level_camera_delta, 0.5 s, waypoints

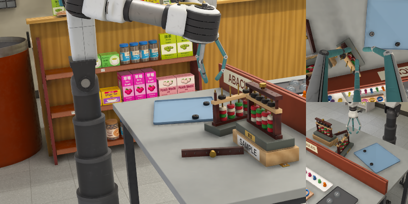R 175 432 1767, 0 100 0, 49 0 87, 43, tips 0 -28 200, 24 14 200, -24 14 199. Base. Camera 1468, -2 28 96, 100 8 0

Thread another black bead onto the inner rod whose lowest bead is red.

R451633582500500500499t500500500i499500500m500500500 B500500500
